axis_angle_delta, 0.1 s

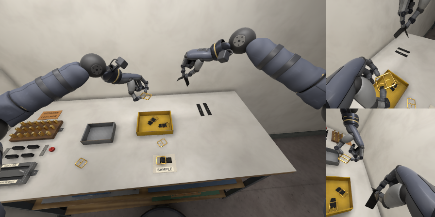R 618 -98 329, 13 27 -95, 50 81 30, 0, tips 16 40 123, 16 54 124, 7 45 63, -10 43 56, -22 42 51. L 556 85 258, -21 -41 -89, -91 42 2, 21, tips 17 -21 107, 17 -70 108, 6 -44 66, -10 -42 59, -21 -41 53. Base. Head 0 46. Camera 131 0 621, 69 0 -72, 0 -100 0

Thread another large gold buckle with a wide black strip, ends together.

right position: -2.2 3.5 4.3; rotation: 0.27 -0.19 0.95 13.2; thumb: 0.1 0.7 -0.2; index: 0.1 -0.7 -0.2; middle: 0.0 0.0 0.0; ring: 0.0 0.0 0.0; little: 0.0 0.0 0.0
left position: 2.1 -3.4 3.6; rotation: 0.00 0.00 1.00 8.5; gripper: 1.7; thumb: 0.0 -0.2 -0.1; index: 0.0 0.4 -0.1; middle: 0.0 0.0 0.0; ring: 0.0 0.0 0.0; little: 0.1 0.0 -0.1
base: 0.0 0.0 0.0
